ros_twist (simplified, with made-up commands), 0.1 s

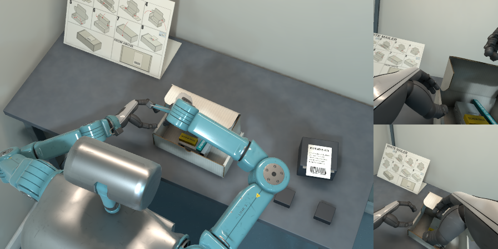R 485 67 1049, -11 38 -92, 99 3 -11, 50, tips 15 14 124, 21 79 125, 4 79 125. L 521 159 916, 44 -73 -52, -90 -39 -21, 40, tips 15 -19 125, 21 -74 125, 4 -74 126. Base. Camera -263 -436 2454, 45 27 -85, 50 -87 -1

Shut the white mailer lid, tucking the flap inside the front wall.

right_twist: {linear: {x: 0.229, y: 0.029, z: 0.042}, angular: {x: 0.22, y: 0.02, z: -0.03}}
right_gripper: {position: 0.050}
right_thumb: {thumb_x: 0.000, thumb_y: 0.000, thumb_z: 0.000}
right_index: {index_x: 0.000, index_y: 0.000, index_z: 0.000}
right_middle: {middle_x: 0.000, middle_y: 0.000, middle_z: 0.000}
left_twist: {linear: {x: 0.000, y: 0.000, z: 0.000}, angular: {x: 0.00, y: 0.00, z: 0.00}}
left_gripper: {position: 0.041}
left_thumb: {thumb_x: 0.000, thumb_y: 0.000, thumb_z: 0.000}
left_index: {index_x: 0.000, index_y: 0.000, index_z: 0.000}
left_middle: {middle_x: 0.000, middle_y: 0.000, middle_z: 0.000}
cmd_vel: {linear: {x: 0.000, y: 0.000}, angular: {z: 0.00}}
